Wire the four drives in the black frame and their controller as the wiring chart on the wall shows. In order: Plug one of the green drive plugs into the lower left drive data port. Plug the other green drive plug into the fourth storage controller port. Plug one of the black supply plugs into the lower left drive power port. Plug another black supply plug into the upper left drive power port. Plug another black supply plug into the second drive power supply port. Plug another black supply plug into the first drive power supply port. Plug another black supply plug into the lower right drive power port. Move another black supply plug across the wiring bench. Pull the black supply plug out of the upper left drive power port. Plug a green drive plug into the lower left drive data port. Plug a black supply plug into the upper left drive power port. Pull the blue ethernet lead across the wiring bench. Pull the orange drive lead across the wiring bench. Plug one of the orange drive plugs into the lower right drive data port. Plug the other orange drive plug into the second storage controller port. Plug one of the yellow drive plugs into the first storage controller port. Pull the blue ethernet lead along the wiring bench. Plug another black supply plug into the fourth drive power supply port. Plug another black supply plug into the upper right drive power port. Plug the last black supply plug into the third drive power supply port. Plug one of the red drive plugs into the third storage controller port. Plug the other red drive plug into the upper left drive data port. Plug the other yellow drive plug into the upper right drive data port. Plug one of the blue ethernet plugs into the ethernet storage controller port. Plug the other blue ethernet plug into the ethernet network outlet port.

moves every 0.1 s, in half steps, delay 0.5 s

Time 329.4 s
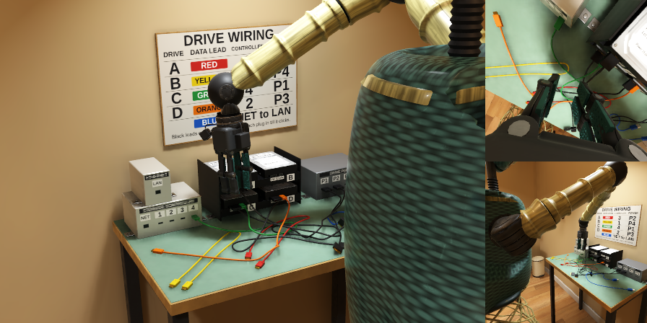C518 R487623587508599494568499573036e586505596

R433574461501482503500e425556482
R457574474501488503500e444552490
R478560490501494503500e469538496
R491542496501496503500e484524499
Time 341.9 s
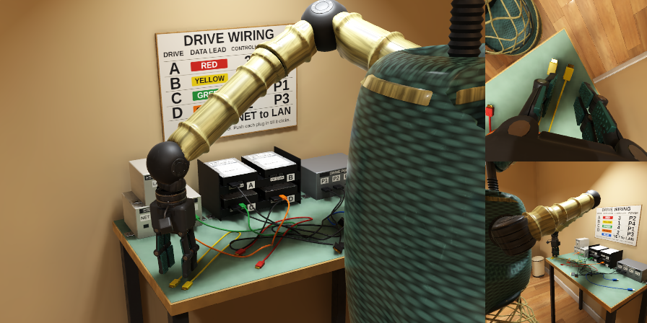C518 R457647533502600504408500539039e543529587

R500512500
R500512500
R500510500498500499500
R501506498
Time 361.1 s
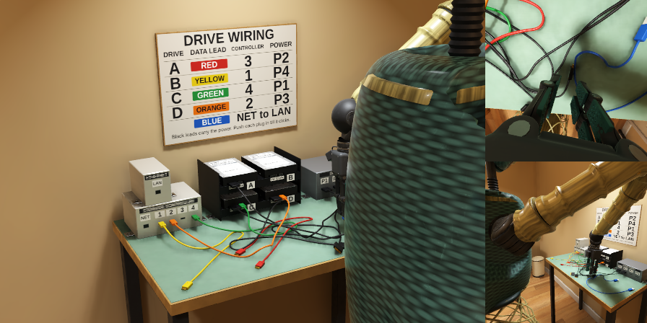C518 R561641587502599490597500523030e650506596

R499520502
R500516500e498510506
Re501506503
hold
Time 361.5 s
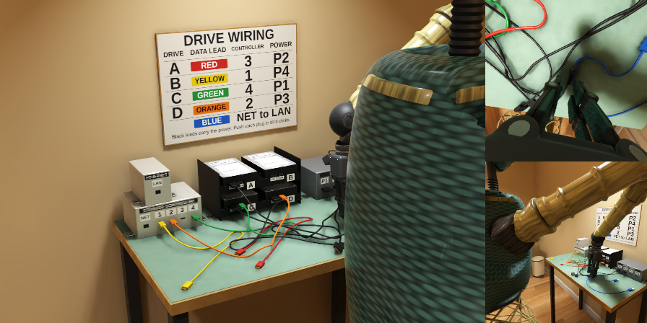C518 R561644589504599487594500533020e650509598

R498498499502500501480
hold
hold
hold
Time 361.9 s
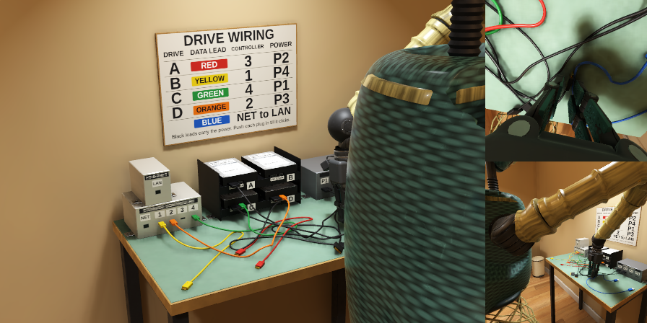C518 R561648589505599487593500536020e648511600

hold
hold
R502484497500514500500
R506470494498528499500
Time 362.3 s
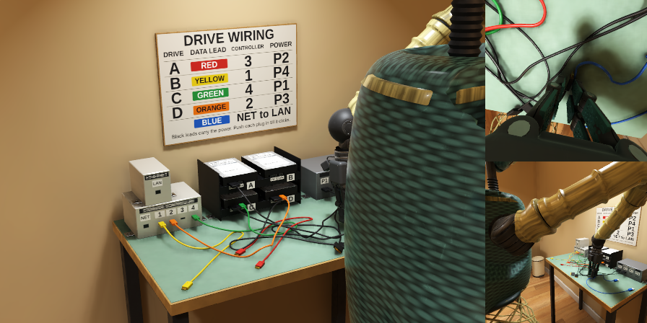C518 R561648589505599487593500536006e648511600

R516466494498542499500e536482478
R524470496500554500500e546482473
R528480497500560500500e546484473
R532490499501560498500e542486475
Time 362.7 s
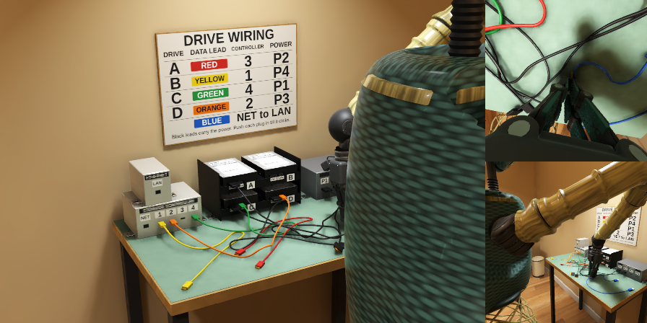C518 R561648589505599487593500536006e648511600

R536496504499560497500
R541500507498560499500
R544502512500560500500e545490472
R548504515501560498500e547490471
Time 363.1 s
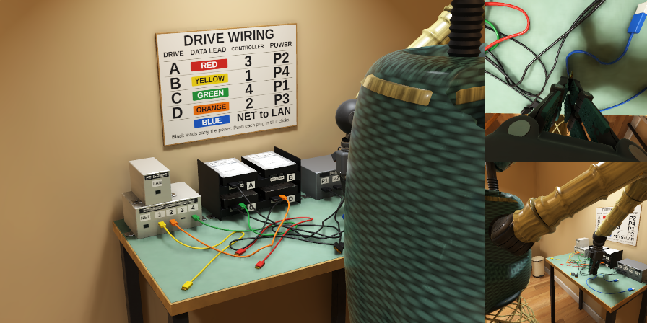C518 R564641588501599486600500507006e656507595

R553506518501560498500e547490469
R553506521501558498500e545488467
R549506520500550500500
R540504516501540498500
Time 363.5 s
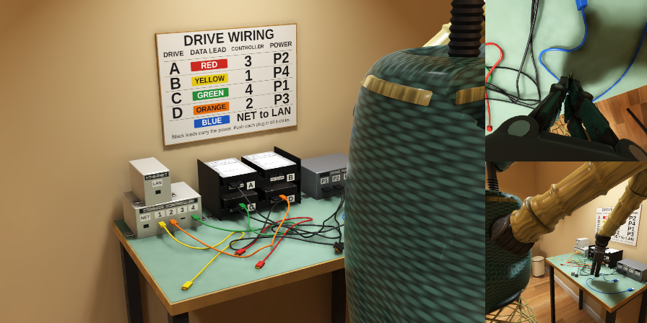C518 R572640589495599487592500462006e665504590

R528504511501528498500
R521502509501520498500
R511500505
hold
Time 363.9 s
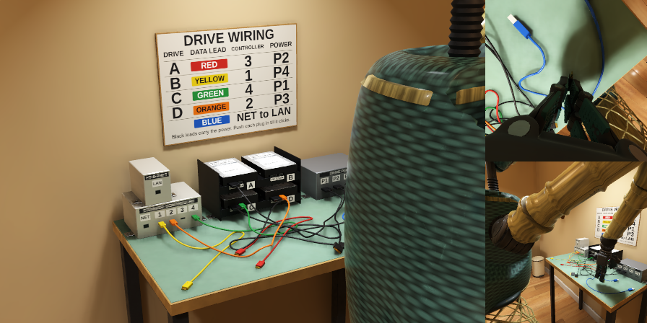C518 R583642593489599490566500425006e676503583

hold
hold
hold
R500500500500502500500
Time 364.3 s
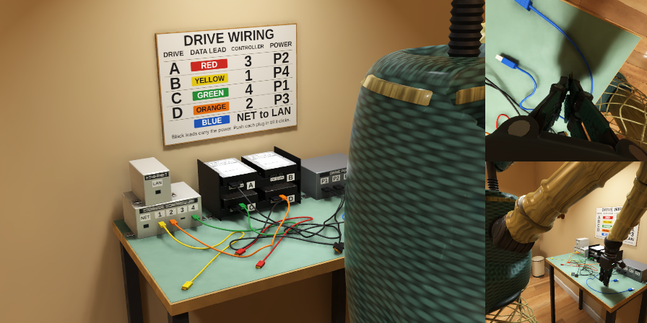C518 R590643596487599493547500412006e680500579

hold
hold
hold
R497502501488498492500e496518517
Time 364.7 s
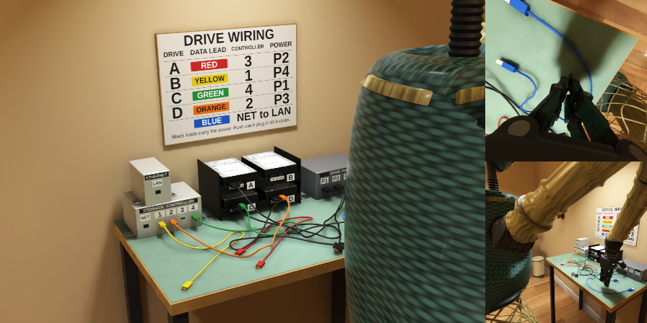C518 R591643596488599494546500411006e680500578

R494504501474498485500
R492510505459498475500e457538555
R490512505450498470500e429542568
R486514503447496468500e407546576
R486514503449496469500e398548572
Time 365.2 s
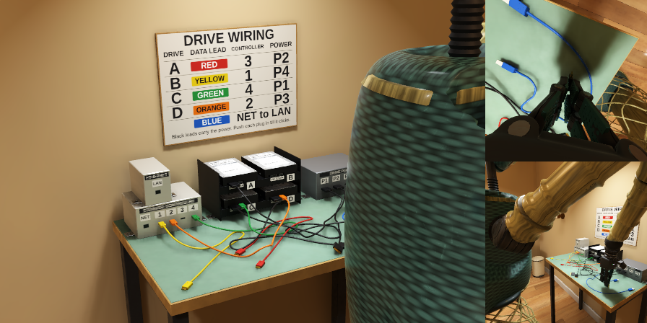C518 R591643596488599494545500411006e680500578

R487514501455496473500e406544560
R488514500465494477500e420540546
R492512497475494484500
R494512498484496487500
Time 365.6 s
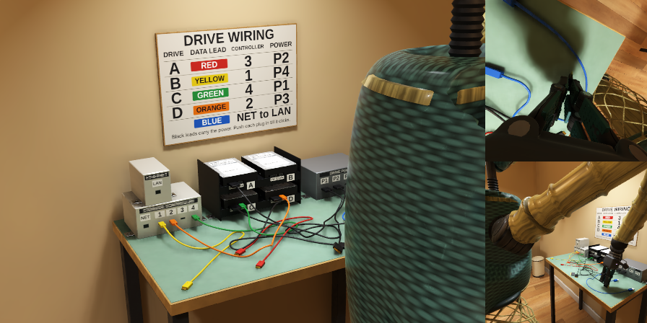C518 R590644597504594467544469416006e670507589

R497506498493498493500
R499502497497500498516
R503494495
R504488493
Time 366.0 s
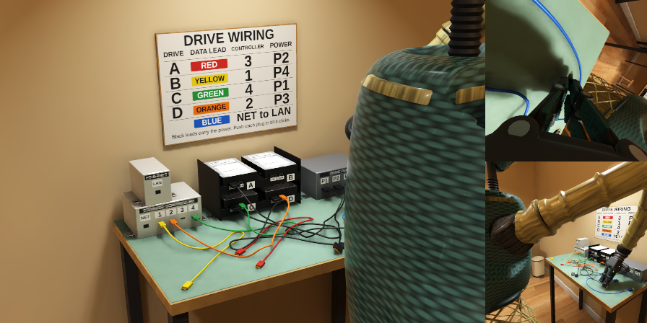C518 R587647598523576439536435433006e651517602

R501486498
R497486505
R494482513
R493480514
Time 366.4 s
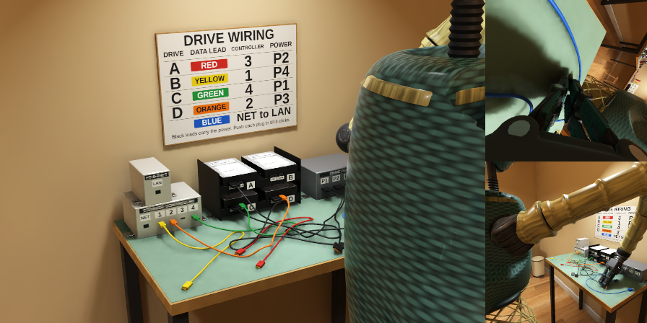C518 R586649597529569434534428440008e644520605

R495488508e503498499
hold
R500500500
hold
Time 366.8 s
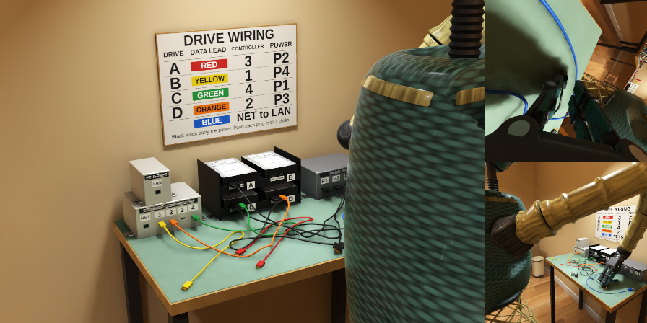C518 R587646597529569434534428439022e645518604

hold
hold
hold
hold
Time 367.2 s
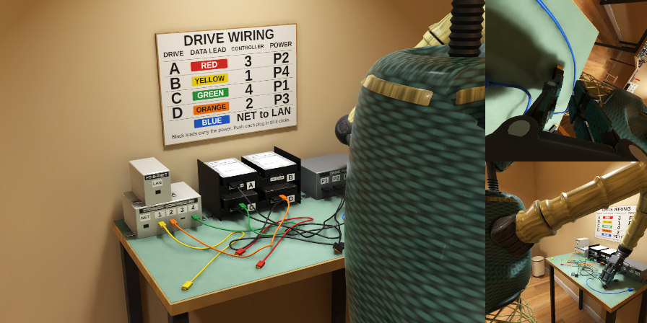C518 R586644599529569434534428439022e645517604

R497496498513502506505
R496492495527504513515
R495492492542506520500e566454457
R497494491553510525509e578448446
R495498490556512527500e565440440
R493500488556512524506e538432441
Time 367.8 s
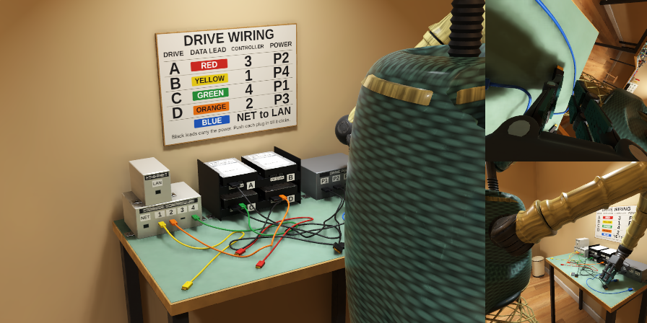C518 R586644599529569434534428440022e645517604

R492500487547510519500e508434451
R492500490538508515503e482436462
R495502492528506511500e468448472
R498502496520504506500
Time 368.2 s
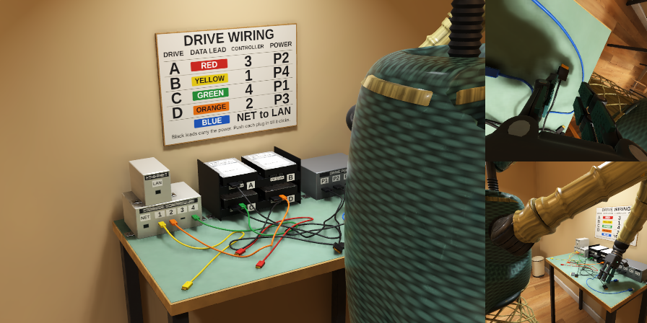C518 R585643598515588455538453420045e657508595

R499500497511502502500
hold
hold
hold
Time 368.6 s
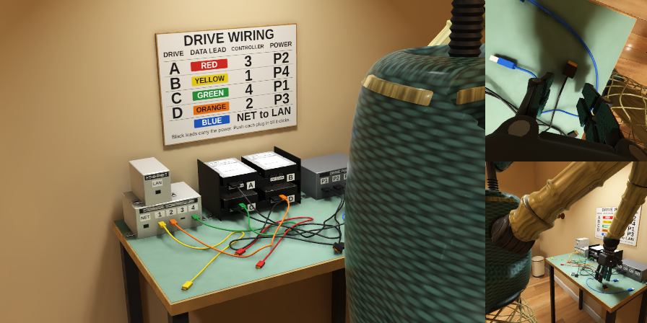C518 R583643596499599489536490407054e660494585

hold
hold
hold
hold
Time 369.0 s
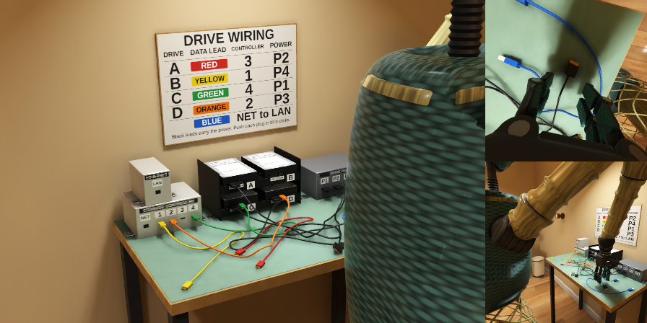C518 R583644595496600498535500406054e655488582

hold
R502508504499508504478
R506516506498516506500
R510520507498520506500
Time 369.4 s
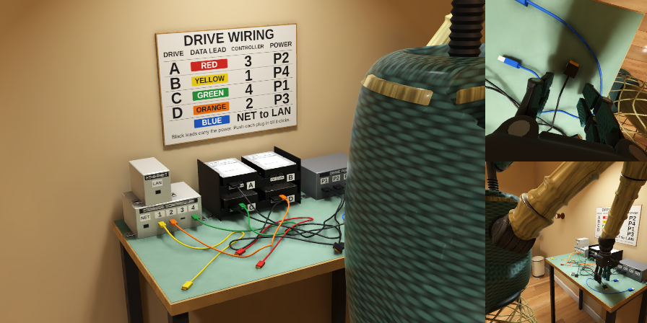C518 R583644595496600498535500406054e655489582

R508518505498518506500e511512505
R503516502499512504500e507512507
R500514500
R498508499
R498502499
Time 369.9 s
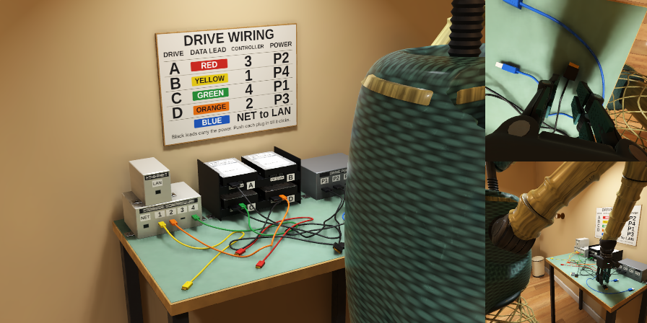C518 R584646596492600498527500404032e656490583

hold
R500500500500500500490
hold
hold
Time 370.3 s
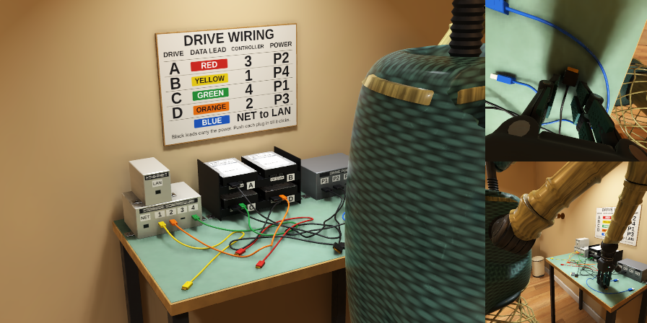C518 R585650597490599498520500402032e656492585

hold
hold
hold
hold
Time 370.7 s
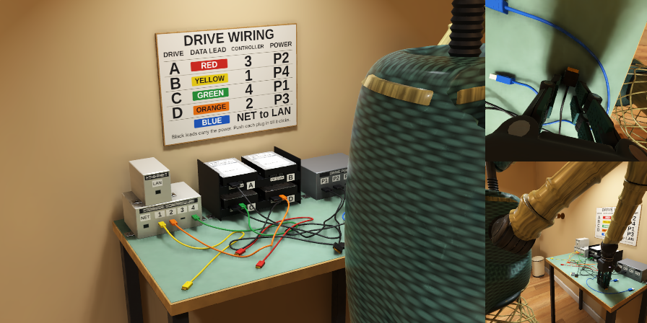C518 R585650597490599498520500402023e656492585

hold
R500504500
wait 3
R500504500
R500508500
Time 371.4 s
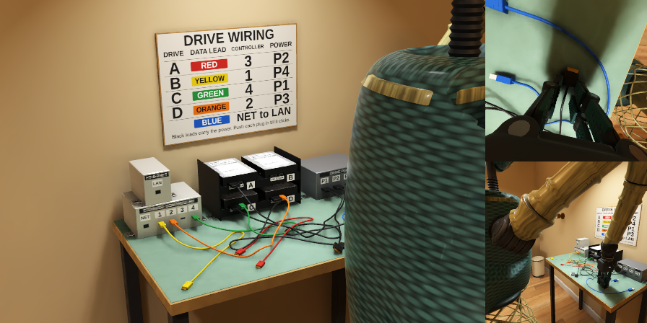C518 R585650597490599498520500402023e656492585

R500508500500500500490
R500502500500500500490
hold
hold
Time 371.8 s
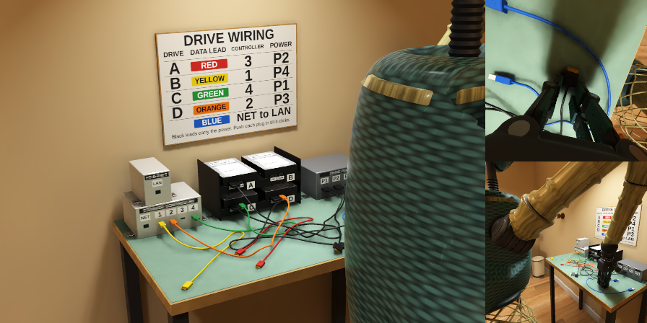C518 R585650597490599498520500402023e655492585

R498498499
hold
hold
R500478500500496500500
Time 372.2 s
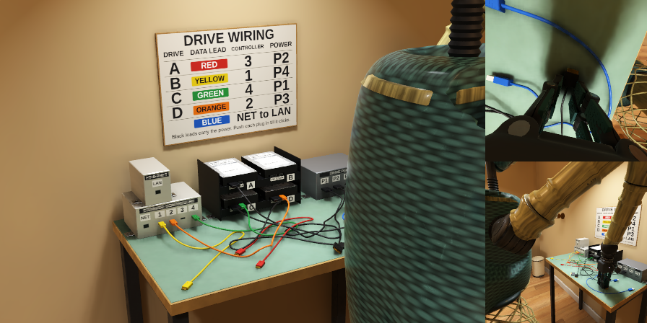C518 R585651597490599498520500402023e654492586

R501454506500492500500e551494473
R501442520500472500500e579512475
R501448539500450500500e584532485
R503466554498436499500e571550501
R501484560501430498500e551558514
R501494560501428498500e533556522
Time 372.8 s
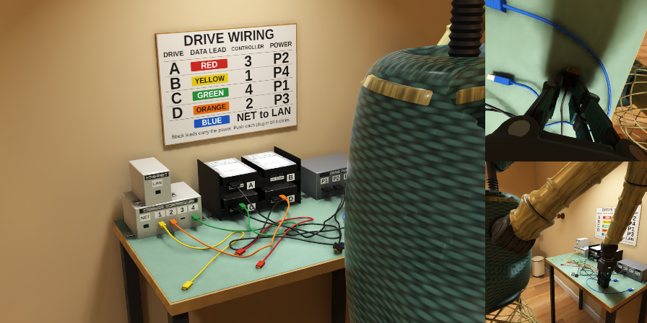C518 R585650597490599498521500402023e656492584

R502498559501428498500e521548523
R504498560502426501500e513542520
R502500559502428501500e503538521
R501502560503428499500e496534524
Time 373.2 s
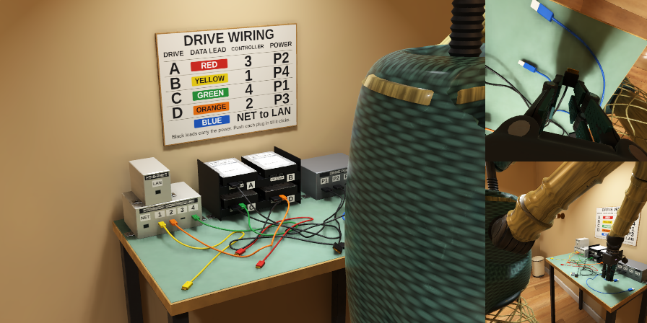C518 R585639605491599494551500414023e672497581

R499504564503428499500e488532526
R498508568500428500500e483530527
R497512570502428501500e477530528
R493516562502440501500e475526527
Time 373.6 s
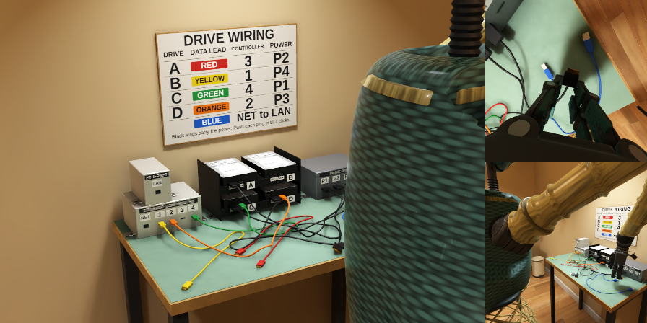C518 R586638618495599491589500454023e678509586

R492516552503456499500e475522524
R492516538503472499500
R493512522502486501500
R496506509502494501500
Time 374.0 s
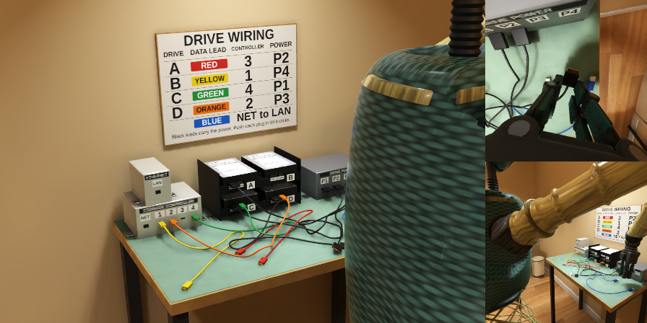C518 R587639632501599490600500506023e676516591

R498500503
hold
hold
hold
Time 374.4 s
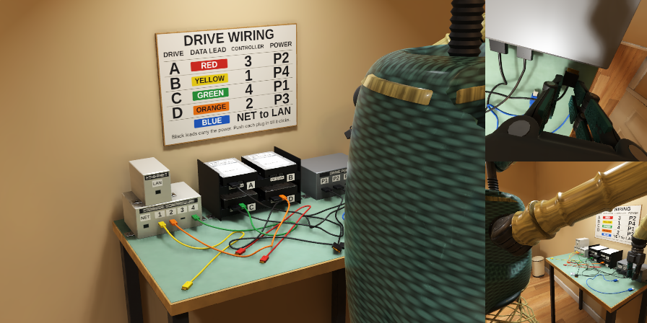C518 R585643643504599491592500540023e670521597

hold
hold
hold
R497498505
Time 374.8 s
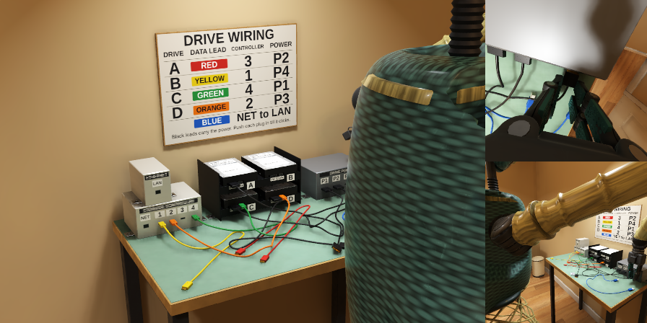C518 R585644645504600492591500542023e669522597

R496496509
R496500509
R497504505
R497506505
R497504505
R497502505
R497500508
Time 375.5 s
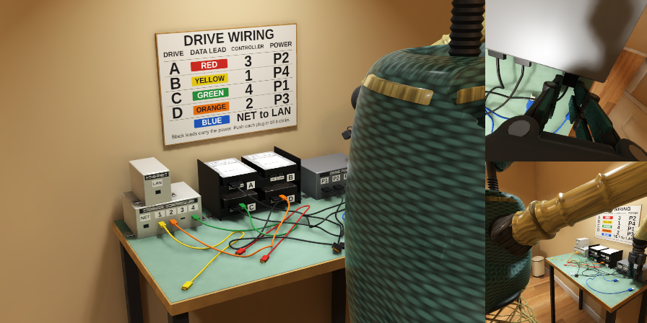C518 R584643646504600492591500542023e669521598

R493500510
R491498513
R491498513
R493498514
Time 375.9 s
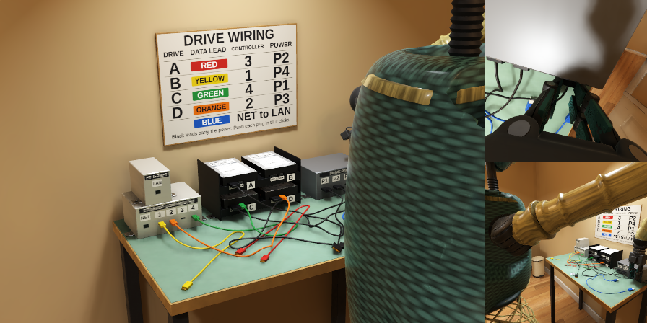C518 R584644647504600492591500542023e667522598

R494498513
hold
hold
R497498505
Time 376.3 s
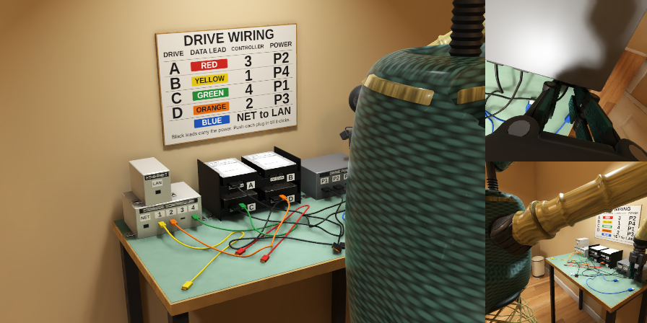C518 R583644648504599491591500542023e666522599

R500498500503500502510
R498498499503500502506
R499500497
hold
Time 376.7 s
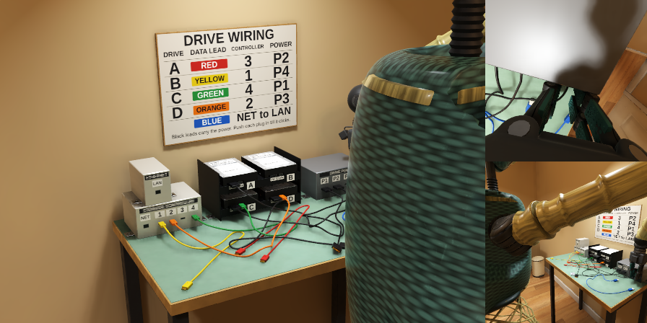C518 R583644649505599490591500542023e665522599

R501496498
R500488500e507500497
R498480499e508498495
R498484499
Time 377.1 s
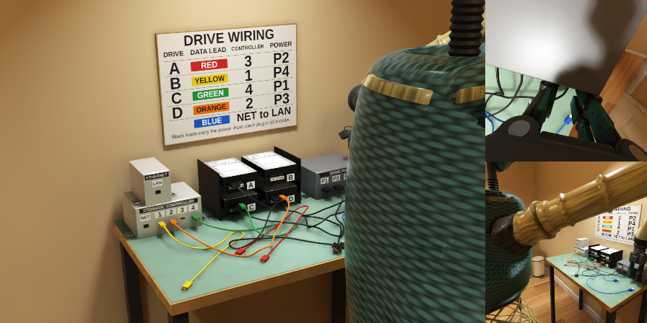C518 R583644649504600491591500543029e666522599

hold
hold
hold
R504484476500492500500
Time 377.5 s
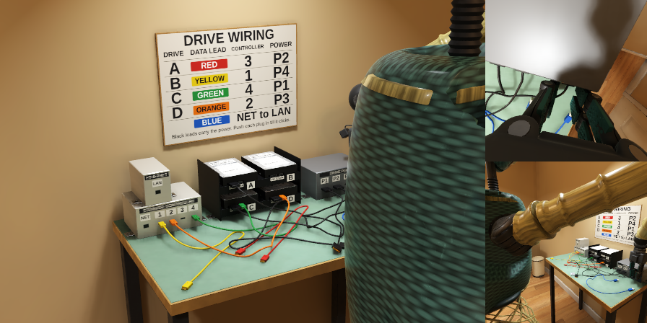C518 R583643649503600492591500542029e667522598

R505472448501482498500
R494474417501460498500e528484480
R478486398500440500505e520490484
R468496395500428500500e504490493
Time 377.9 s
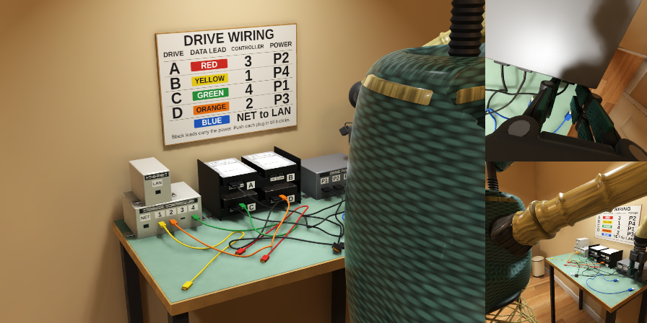C518 R583641649503600492591500542029e667521598

R462502401500422500506e490490501
R457502405499420502500e480490506
R455504408499418502504e470492509
R455504411499420502500e466492511
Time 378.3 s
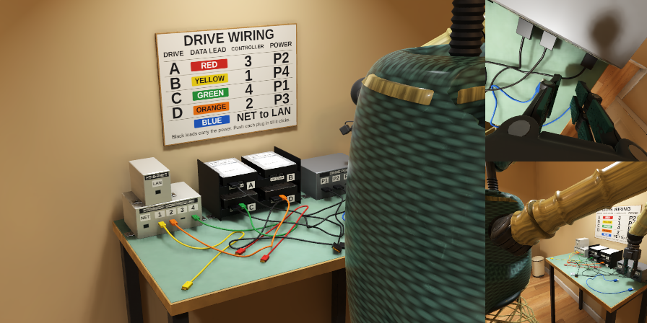C518 R582637635505600494579500561029e672518595

R454504413499422502504e461492513
R454506413499420502500e454492515
R453506414499420502504e449492517
R453508414499420502500e443492518
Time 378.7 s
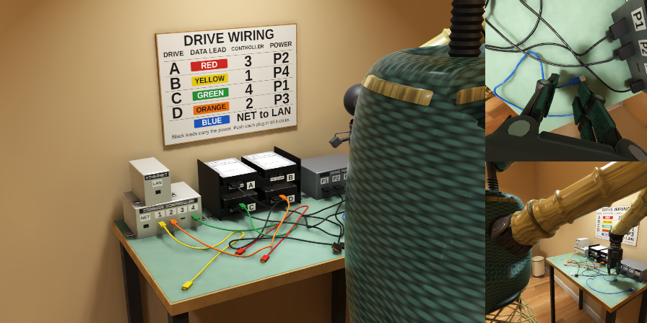C518 R574637614507600498532500595039e670516594

R454512413497420501503e436492518
R455514416497422501500e430500519
R455518418496424502500
R464522431496436502500
